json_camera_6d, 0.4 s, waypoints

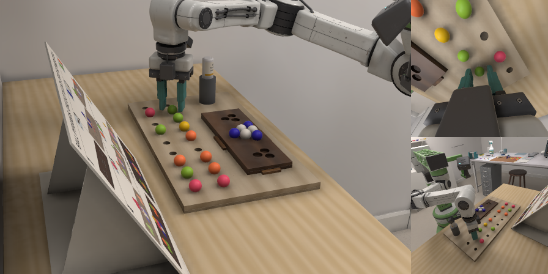R -80 -78 1277, -1 90 44, -98 -10 17, 35. Camera 532, 1 -90 -44
{"arm": {"position": [-0.080, -0.078, 1.277], "rotation": [-0.193, 0.431, -0.881, -0.981, -0.096, 0.168], "gripper": 0.035}}

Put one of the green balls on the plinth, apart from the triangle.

{"arm": {"position": [-0.081, -0.072, 1.280], "rotation": [-0.193, 0.430, -0.882, -0.981, -0.097, 0.168], "gripper": 0.020}}
